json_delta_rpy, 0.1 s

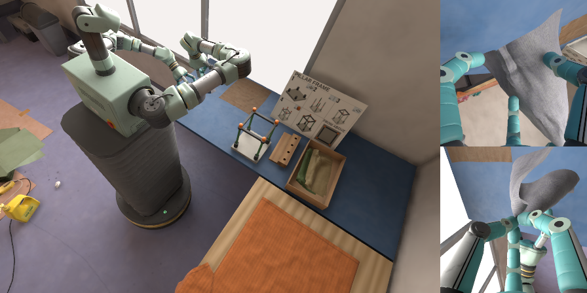R 498 -54 1041, 37 1 -93, -81 50 -32, 3, tips 0 -1 145, 12 8 144, -11 7 144. L 482 18 877, -2 -81 -59, 100 0 -3, 86, tips 0 51 146, 44 -25 147, -44 -26 147. Base. Camera -272 -690 1875, 46 27 -85, 61 -79 7

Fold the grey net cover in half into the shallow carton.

{"right": {"grip": 0.00}, "left": {"position": {"x": 0.9, "y": -0.3, "z": 0.6}, "grip": 0.73, "thumb": {"thumb_x": 0.0, "thumb_y": 8.0, "thumb_z": 0.0}, "index": {"index_x": 7.0, "index_y": -4.0, "index_z": 0.0}, "middle": {"middle_x": -7.0, "middle_y": -4.0, "middle_z": 0.0}}}
